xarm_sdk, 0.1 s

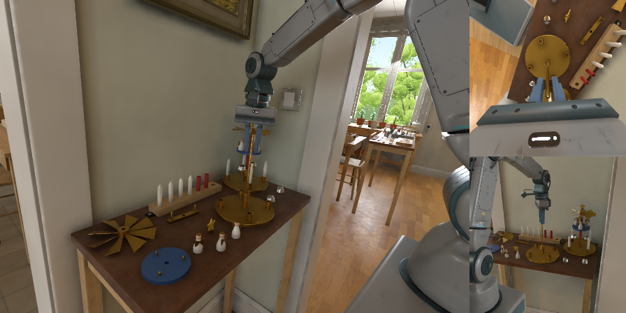R 552 -2 211, 0 0 -100, 76 64 0, 17. Base. Camera 103 500 369, 69 -67 -27, -67 -73 9
arm.set_servo_cartesian([551.9, -2.4, 210.8, 179.8, 0.2, 130.1])
arm.set_gripper_position(133)
base.move(0.0, 0.0, 0.0)

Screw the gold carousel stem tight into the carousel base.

arm.set_servo_cartesian([552.0, -2.6, 211.0, 179.9, 0.2, 159.1])
